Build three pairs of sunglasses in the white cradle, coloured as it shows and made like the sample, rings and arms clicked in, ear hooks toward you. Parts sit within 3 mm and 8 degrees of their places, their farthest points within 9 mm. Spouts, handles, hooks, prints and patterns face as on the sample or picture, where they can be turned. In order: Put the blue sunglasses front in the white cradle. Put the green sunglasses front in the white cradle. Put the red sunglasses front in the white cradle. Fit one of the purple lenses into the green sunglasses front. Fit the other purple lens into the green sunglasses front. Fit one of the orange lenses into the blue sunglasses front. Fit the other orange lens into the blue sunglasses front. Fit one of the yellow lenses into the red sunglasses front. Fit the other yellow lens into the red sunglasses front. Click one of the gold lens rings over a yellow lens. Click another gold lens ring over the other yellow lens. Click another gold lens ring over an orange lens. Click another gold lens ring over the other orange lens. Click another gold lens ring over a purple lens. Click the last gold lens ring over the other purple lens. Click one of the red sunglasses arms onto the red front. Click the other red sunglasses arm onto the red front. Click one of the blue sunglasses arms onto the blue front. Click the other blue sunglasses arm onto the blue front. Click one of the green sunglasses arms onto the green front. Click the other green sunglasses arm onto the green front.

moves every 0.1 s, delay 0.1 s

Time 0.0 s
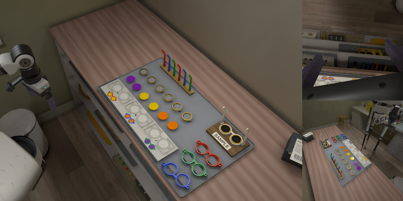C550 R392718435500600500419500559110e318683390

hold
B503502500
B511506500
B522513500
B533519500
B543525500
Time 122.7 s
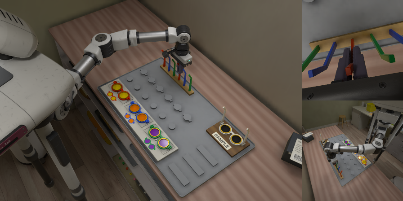C550 R533759521500600499443500582005e445708509

R475476493
R463486491e464497514
R451495492
R445498494
R442500496
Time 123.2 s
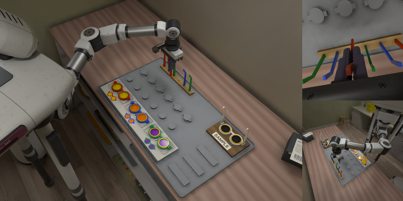C550 R519750517500600500443500582005e430704514

R442500497
R443500498
R443501499
R442501500
R442500500
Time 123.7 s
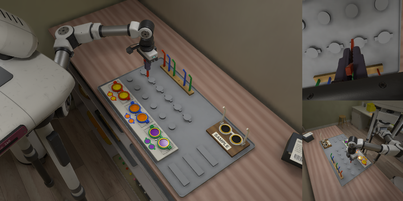C550 R490750516500600500443500582005e401705518

R442500500
R443500499e442492484
R446500499e446489481
R452501499500499500500e452495480
R464506498
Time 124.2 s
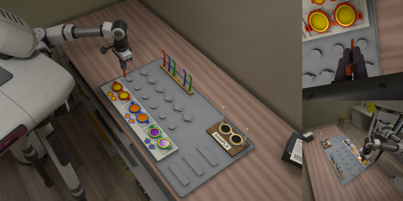C550 R463750515500600500443500582005e372703512

R477511499
R489512499
R497511500
R500507500
hold
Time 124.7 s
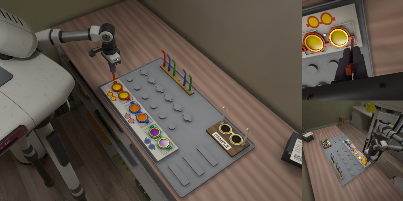C550 R450754515500600500442500582005e361706507

hold
hold
R501501500
hold
R501502500
R500502500
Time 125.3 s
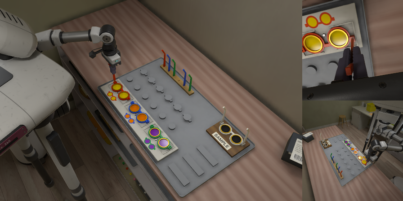C550 R450755515500600500442500582005e361707507

R500503500
R500503500
R500504500
R500505500
R500507500
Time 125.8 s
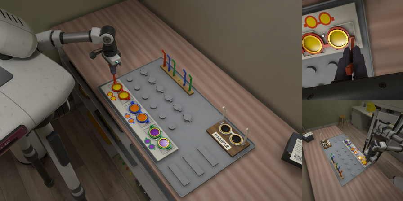C550 R450757515500600500442500582005e361708507

R500509500
R500509500
R500511500
hold
hold
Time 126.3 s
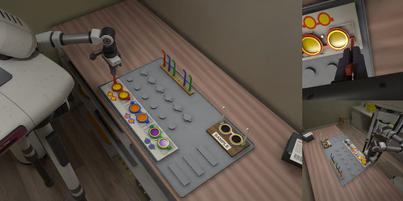C550 R450758515500600500442500582005e361708507

R500514500
R500516500
R500518500
R500519500
R500519500
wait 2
R500510500
R500502500499500500510
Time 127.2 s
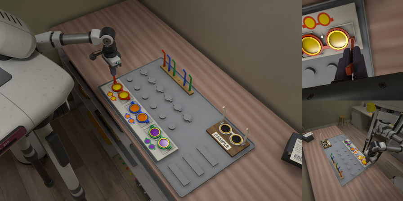C550 R450758515500600500442500582005e361709507

R500501500500500500508
hold
hold
R500499500500500500500
R500494500
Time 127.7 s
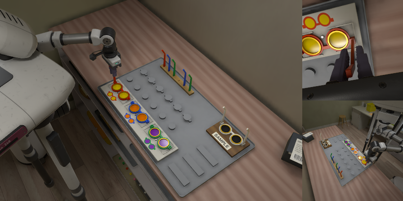C550 R450758515500600500442500582013e361708507

R501486501
R503474502
R507464504
R516461511
R526466517500500500507
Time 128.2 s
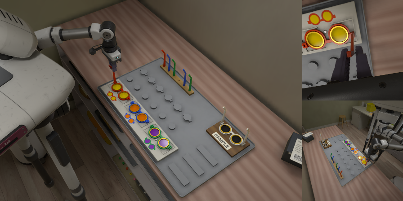C550 R451748516500600500442500582013e363703507

R538478522
R545489525
R550497526
R551500525
R551502524
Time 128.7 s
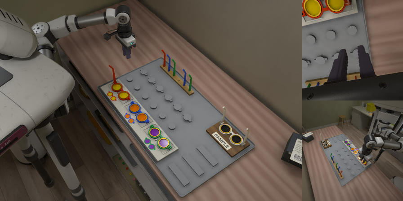C550 R470738527500600499442500582020e383697514

R551502524
R551502524
R551501524
R550501524
R548502523
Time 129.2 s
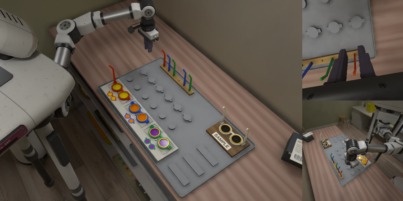C550 R496738539500600499442501582020e411696517

R540505519
R529508515
R516510509
R507511505501500500500
R502508502
